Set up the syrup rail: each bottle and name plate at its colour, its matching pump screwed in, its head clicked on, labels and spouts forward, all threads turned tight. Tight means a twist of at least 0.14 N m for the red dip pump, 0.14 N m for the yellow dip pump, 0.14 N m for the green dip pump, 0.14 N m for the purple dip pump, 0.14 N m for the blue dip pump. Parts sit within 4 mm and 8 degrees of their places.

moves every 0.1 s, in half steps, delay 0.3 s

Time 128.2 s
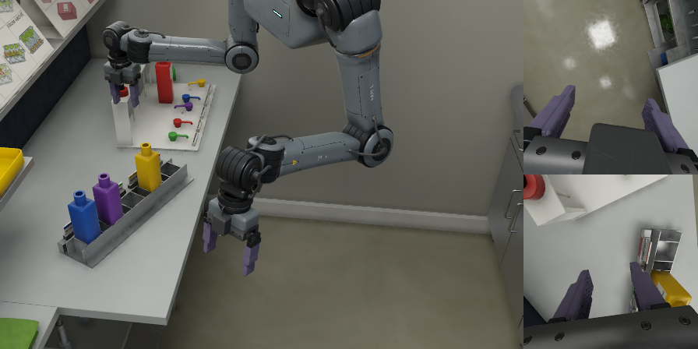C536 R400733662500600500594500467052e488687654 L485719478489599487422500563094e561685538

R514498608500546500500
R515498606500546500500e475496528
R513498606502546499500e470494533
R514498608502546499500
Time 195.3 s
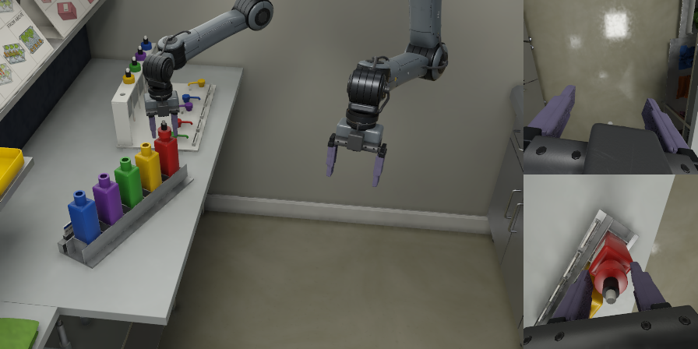C536 R431745635500600500595500532052e496670691 L554703527494599484406500535094e606668608

R500500498500436500500
R500500500500462500500
R500500500500484498500
hold
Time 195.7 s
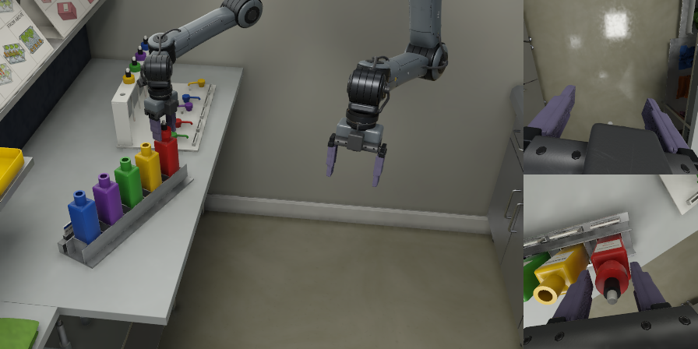C536 R431745635500600501552500586052e488669693 L554703527494599484406500535094e606668608

hold
R502500500498502500460
R500500500498500500460
R500500500500500500460
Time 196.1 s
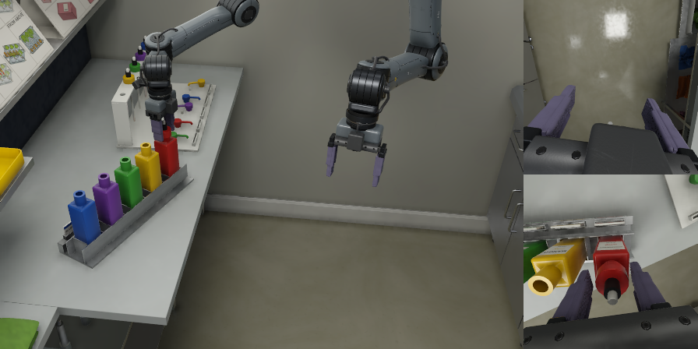C536 R431745635500600501541499591052e486669694 L554703527494599484406500535094e606668608

hold
hold
R500500500500500500460
hold
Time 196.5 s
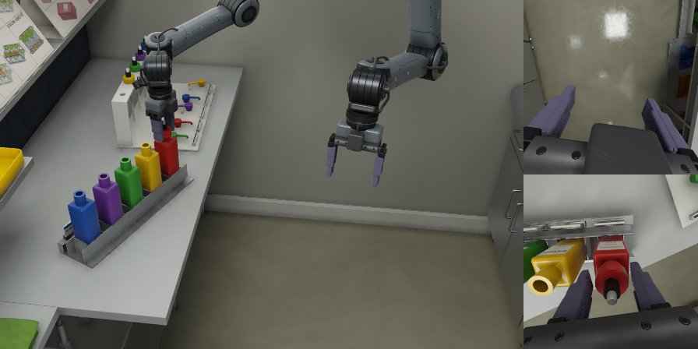C536 R431745635500600500541500591047e486669694 L554703527494599484406500535094e606668608

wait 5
R500500498500528500500
R500500498500558500500
R500502500500580500500
R500502500500594500500
